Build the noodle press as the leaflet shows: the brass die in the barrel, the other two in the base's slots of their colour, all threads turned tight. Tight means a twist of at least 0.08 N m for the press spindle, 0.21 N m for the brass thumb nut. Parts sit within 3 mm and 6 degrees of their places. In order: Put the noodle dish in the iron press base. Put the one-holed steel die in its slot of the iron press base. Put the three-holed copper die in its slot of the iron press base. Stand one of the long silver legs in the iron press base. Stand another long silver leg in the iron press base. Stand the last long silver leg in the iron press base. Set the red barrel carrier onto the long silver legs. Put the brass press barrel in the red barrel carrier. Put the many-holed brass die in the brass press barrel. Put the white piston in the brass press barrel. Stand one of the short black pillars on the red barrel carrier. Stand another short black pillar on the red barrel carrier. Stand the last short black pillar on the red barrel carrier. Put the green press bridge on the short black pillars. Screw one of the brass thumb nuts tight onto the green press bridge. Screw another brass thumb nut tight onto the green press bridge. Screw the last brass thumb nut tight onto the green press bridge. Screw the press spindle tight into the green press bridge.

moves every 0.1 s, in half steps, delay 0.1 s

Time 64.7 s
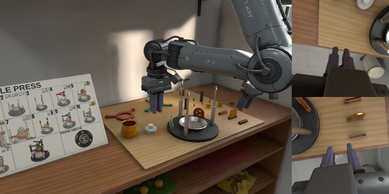C522 R605599474481593532586500551030e693530457 L509584434500600500586501551013e572529369

L453538566500554502500
L443546580498568502500
L435550589497576504500
L433550591499578504500
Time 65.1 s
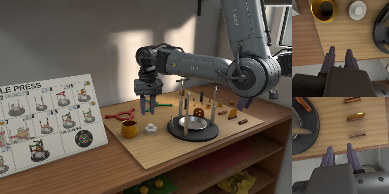C522 R605599474481593532586500551030e693530457 L498594449498600499600502507037e558538385

L433548591500578502500
L433542595498580502500
L430534598497580504500
L428528598497580504500
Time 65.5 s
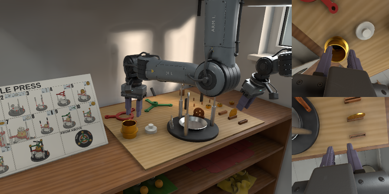C522 R605599474481593532586500551030e693530457 L485603467496600499589503455037e546542399

L428522598495578503500
L428516598495578503500
L432514597495574503500
L438514587498568502500
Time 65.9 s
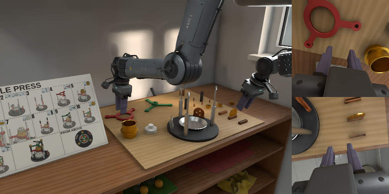C522 R605599474480593532586500552030e693530457 L469608489493600498548502412037e525539418

L454520562498548502500
L473524532498528502500
L492518511500512500500
hold
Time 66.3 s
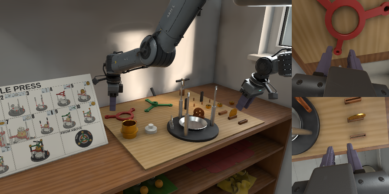C522 R605599474480593532586500552030e693530457 L458612503491600498511499401037e509529432

hold
hold
L500518500
L500534498
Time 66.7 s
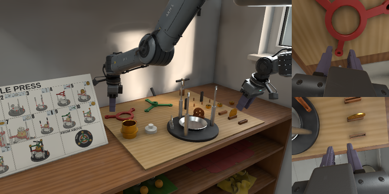C522 R605599474481593532586500552030e693530457 L458613503492600499510500401037e509529433

L500538498500500502500
L498534498
L498530500
L498526500
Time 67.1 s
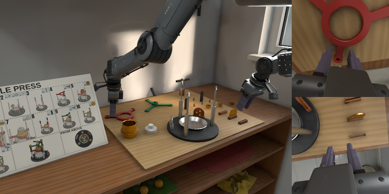C522 R605599474481593532586500551030e693530457 L458620503491600499510500401037e507527436

L500516500
hold
L500504500
hold
hold
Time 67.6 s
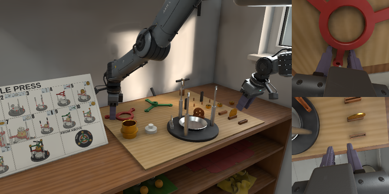C522 R605599474481593532586500552030e693530457 L458623503491600499510500401037e506525438

L500504498500500500463
hold
R500500500
hold
hold
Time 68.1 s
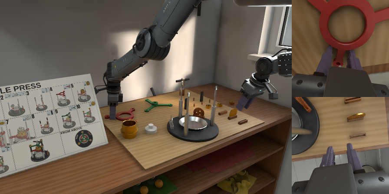C522 R605599474481593532586500552030e693530457 L458623503491600499510500401021e506525438

hold
hold
hold
L500504500e508504501
Le516508502
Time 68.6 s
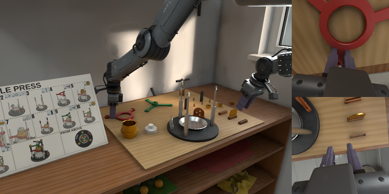C522 R605599474481593532586500552030e693530457 L458623503491600499510500401016e506525438

Le521510505
Le523508508
Le523506510
L502502500e523506510
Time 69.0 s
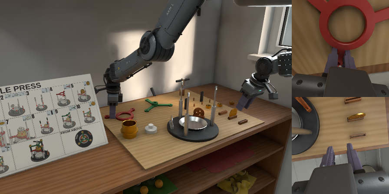C522 R605599474481593532586500551030e693530457 L457623503491600499510500401016e510527439

L504482499500504500500e524514492
L507454497500510500500
L522430489500520498500
L544416479500530498500
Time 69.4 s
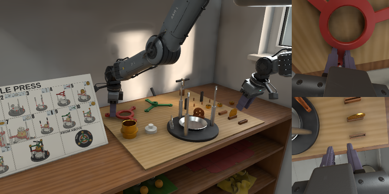C522 R605599474481593532586500551030e693530457 L458619503491600499506500400016e515530437

L568420464498534498500
L584430456498534498500
L588434457498534498500
L588434457498534498500
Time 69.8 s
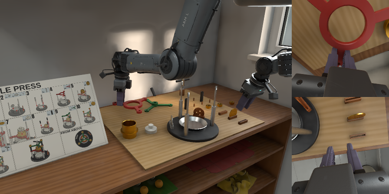C522 R605599474481593532586500551030e693530457 L472602496492600501482500402016e527539421

L591434460500534498500
L595438464500534498500
L600442471498536498500e559502457
L604444480498536498500
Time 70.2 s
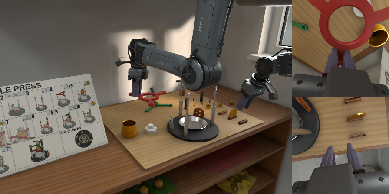C522 R605599474481593532586500551030e693530457 L492587487493600504457500410016e542542409

L607448490500536498500
L610454497500536500500
L613458504500536500500
L614462510500534498500
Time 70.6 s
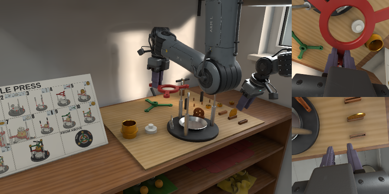C522 R605599474481593532586500551030e693529457 L515576484494600505435500424016e551541400

L609464513500532498500e511500496
L601468512500530500500e500500498
L574488508500524500500e500500498
L544512505498514498500
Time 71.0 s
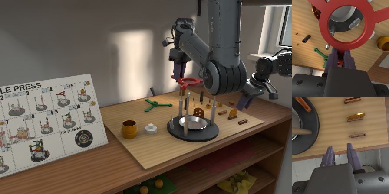C522 R605599474481593532586500551030e693530457 L540568487494600508417500444016e553541398

L520516501498506498500
hold
L502500500
hold
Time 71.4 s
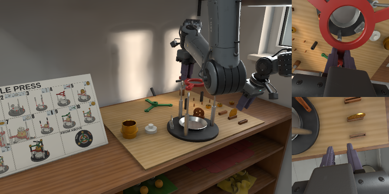C522 R605599474481593532586500551030e693530457 L544570487496600507415500448016e553541397

hold
L502510500
L502522500498500500500
L502528498
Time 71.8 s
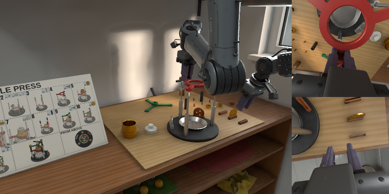C522 R605599474481593532586500551030e693530457 L545572487496600507415500448016e553541397

L500530498
L500544500
L500562500
L500572500
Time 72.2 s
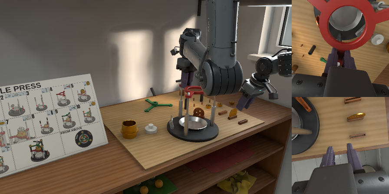C522 R605599474481593532586500552030e693530457 L545580487496600507415500448016e550541395

L500576500
L500562500
L500542500
L500520500
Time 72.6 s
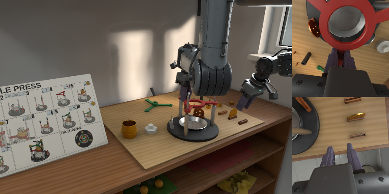C522 R605599474481593532586500552030e693530457 L545595487495600507415500448016e543541394

hold
L500506498498500498500
hold
hold
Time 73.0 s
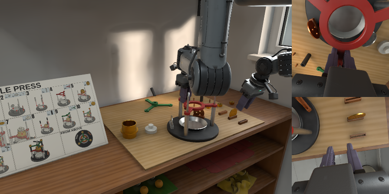C522 R605599474481593532586500552030e693530457 L545596487496600507414500448016e543541394

L500506498500500500540
L500506498500500500540
L500506498498500500540
L500506498498500500540
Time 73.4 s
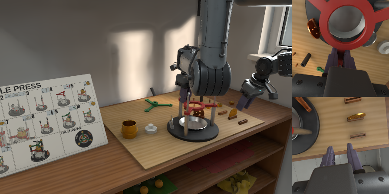C522 R605599474481593532586500552030e693530457 L545596487496600507414500448016e543541394

L500506498498500500540
L500502500500500500540
L500498502500500500539
L500498500
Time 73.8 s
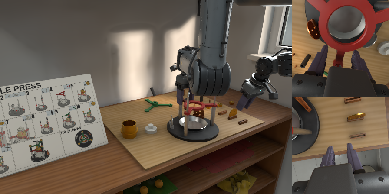C522 R605599474481593532586500552030e693530457 L545597487496600507414500448064e542541394

hold
hold
L500498500
L503478496
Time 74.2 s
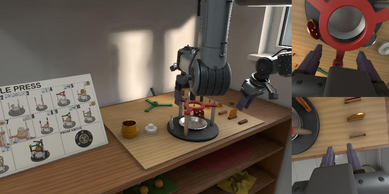C522 R605599474481593532586500551030e693530457 L545597487496600506414500448080e543541394

L504454490500498500500
L501438482500490498500
L490438472500480498500
L461470451498468498500
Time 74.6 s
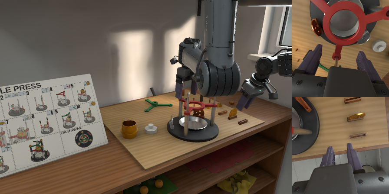C522 R605599474481593532586500552030e693530457 L545586484497600507417501444080e547541392

L425510434497458495500
L406532427499452496500e528484448
L402536430498452498500
L394536441498452498500
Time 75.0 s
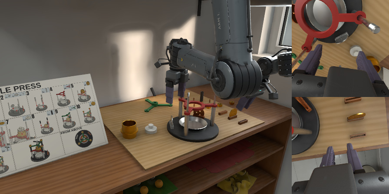C522 R605599474481593532586500552030e693530457 L529588470498600504439502421080e555538382

L388536454498450498500
L383538470496452497500
L379536483496452499500
L380532493498454500500
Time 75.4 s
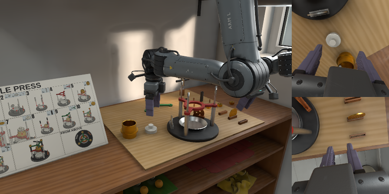C522 R605599474481593532586500552030e693530457 L504597460500600502472502404080e562538388

L387530496498458500500
L417530501498468500500
L449530502498482502500
L478520501500492502500
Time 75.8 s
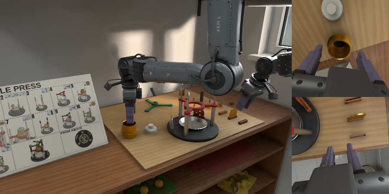C522 R605599474480593532586500552030e693530457 L483603459501600500499500400080e553541400

hold
L500500502500500500500
hold
L500502502
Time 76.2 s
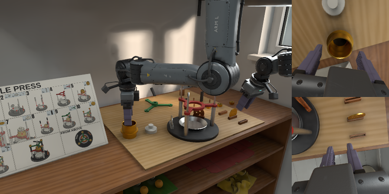C522 R605599474481593532586500552030e693530457 L482605459500600500501500400080e551542401

L502520502
L504538503
L504544503
L502540502
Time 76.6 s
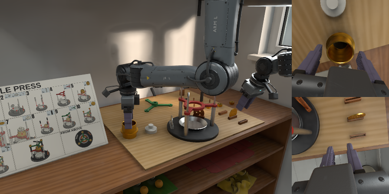C522 R605599474481593532586500552030e693530457 L482611460500600500501500400080e550542401

L500524500
hold
hold
L500500500
L500500500500500500460
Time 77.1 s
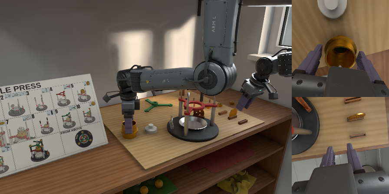C522 R605599474481593532586500551030e693530457 L482615460500600500501500400080e548542401

L500500500500498500460
L500500500500498500460
L500500500500500500500
L500500500500502500460
L500500500500500500490
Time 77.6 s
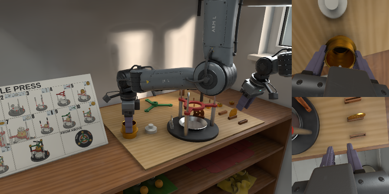C522 R605599474481593532586500552030e693530457 L482615460500600500502500400061e548542401

L500496500500500500490
L502476500500498500490
L506450503500494500500
L527428508500486500500
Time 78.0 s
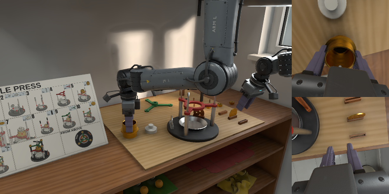C522 R605599474481593532586500552030e693530457 L483613460500600500502500400061e549542400

L557420513500480500500
L585430515500480500500
L598442517500480500500e513490443
L604446520500478500500
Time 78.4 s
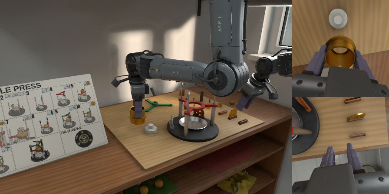C522 R605599474481593532586500551030e693530457 L494597462500600500515500401061e555541395

L606446521500480500500
L606446521500480498500
L608448521500478498500
L610456523500478500500
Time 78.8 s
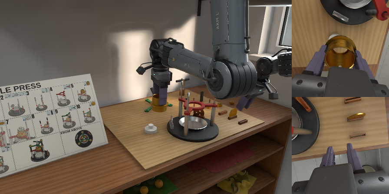C522 R605599474481593532586500552030e693530457 L517586466500600500530500405061e552538383

L610466523500480500500
L610482523500480498500
L604502520500482498500
L573520513500488500500
